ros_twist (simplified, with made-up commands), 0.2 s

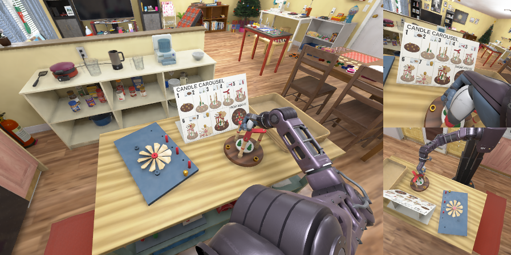R 316 -551 204, 29 28 -91, 68 -73 0, 0, tips 17 37 68, 14 40 105, 5 37 63, -8 33 56, -19 33 50. Base. Head -43 44. Camera 110 -60 690, 52 -49 -70, -69 -73 0

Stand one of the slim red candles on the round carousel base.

twist: {linear: {x: 0.023, y: 0.020, z: -0.008}, angular: {x: 0.02, y: -0.03, z: 0.03}}
gripper: {position: 0.000}
thumb: {thumb_x: 0.000, thumb_y: 0.000, thumb_z: 0.000}
index: {index_x: 0.000, index_y: 0.000, index_z: 0.000}
middle: {middle_x: 0.000, middle_y: 0.000, middle_z: 0.000}
ring: {ring_x: 0.000, ring_y: 0.000, ring_z: 0.000}
little: {little_x: 0.000, little_y: 0.000, little_z: 0.000}
cmd_vel: {linear: {x: 0.000, y: 0.000}, angular: {z: 0.00}}
head: {pan: 0.00, tilt: 0.00}
